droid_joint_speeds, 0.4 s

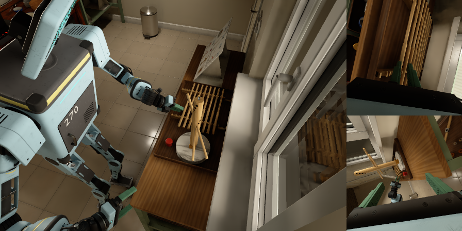R joints 4 41 4 115 -83 60 31, 404 -249 958, 42 83 -37, -17 -33 -93, 110. L joints 16 34 -28 122 -14 -79 136, 458 309 883, 73 32 -61, 64 -1 77, 17. Torso joints 496. Base. Camera 642 -460 1815, -17 60 -78, 96 27 -1

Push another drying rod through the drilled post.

[0.00, 0.00, 0.00, 0.00, 0.00, 0.00, 0.00, 0.00, 0.00, -0.01, 0.00, -0.06, -0.01, 0.05, 0.01, 0.85, 0.000, 0.000, 0.000, 0.000]
